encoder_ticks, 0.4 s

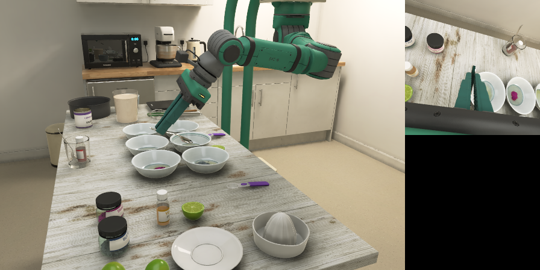R joints 16 83 77 69 82 66 10, 496 -685 187, -22 -58 -79, -97 6 22, 7. Camera 1318 -860 468, -88 32 -34, 34 94 1
2224,2995,2926,2829,2986,2797,2157,7

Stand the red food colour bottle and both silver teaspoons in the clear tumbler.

2270,2933,2879,2865,2983,2675,2238,0
